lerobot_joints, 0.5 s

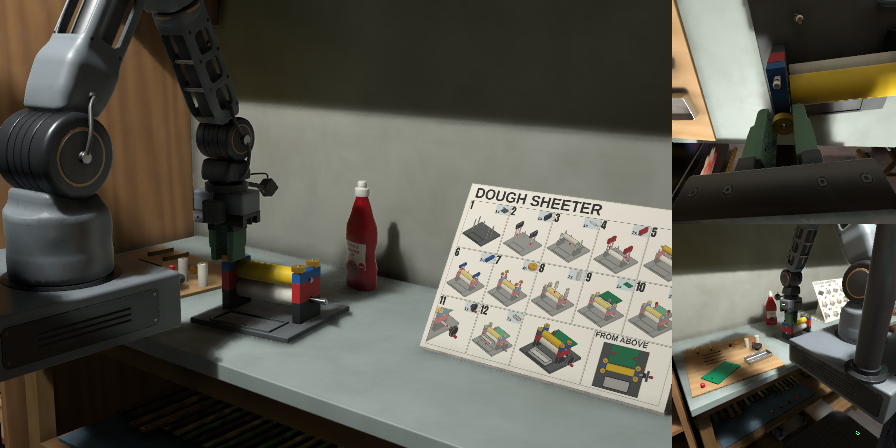R joints -5 22 133 0 25 171, 386 27 109, 0 0 -100, 24 -97 0, 20. Torso joints 450. Base. Camera -605 -1067 483, 74 64 -22, 66 -75 0
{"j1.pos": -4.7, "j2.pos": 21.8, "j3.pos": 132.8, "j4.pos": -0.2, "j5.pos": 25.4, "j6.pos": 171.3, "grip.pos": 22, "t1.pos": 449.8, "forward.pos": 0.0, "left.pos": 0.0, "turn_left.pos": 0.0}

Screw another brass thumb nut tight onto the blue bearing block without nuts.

{"j1.pos": -4.6, "j2.pos": 21.8, "j3.pos": 132.7, "j4.pos": -0.3, "j5.pos": 25.4, "j6.pos": 169.1, "grip.pos": 38, "t1.pos": 449.8, "forward.pos": -0.1, "left.pos": 0.0, "turn_left.pos": 0.0}
